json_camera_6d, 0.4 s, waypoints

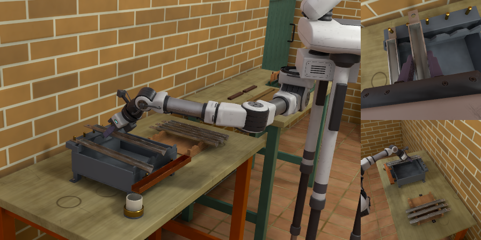R -256 46 1676, -63 52 58, 53 -26 81, 28. Base. Camera 792, 6 -94 -33
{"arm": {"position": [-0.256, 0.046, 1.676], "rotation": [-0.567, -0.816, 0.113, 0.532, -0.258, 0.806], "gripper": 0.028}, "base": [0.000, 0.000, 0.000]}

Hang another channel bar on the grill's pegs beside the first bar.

{"arm": {"position": [-0.268, 0.069, 1.665], "rotation": [-0.569, -0.814, 0.114, 0.530, -0.258, 0.808], "gripper": 0.018}, "base": [0.000, -0.001, 0.001]}
